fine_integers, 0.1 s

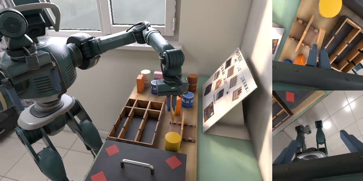R 314 -161 342, 0 0 -100, 0 -100 0, 110. L 561 198 171, 1 0 -100, -78 -62 -1, 7. Base. Camera 832 -353 638, -53 66 -53, 80 60 -5
31358,-16082,34198,-31415,-6,11,11000,56101,19794,17056,-28274,13653,-221,698,0,0,0

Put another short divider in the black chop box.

31354,-16084,34204,-31416,-4,3,11000,52730,19736,16951,-30385,7880,-86,0,-16,-5,-1
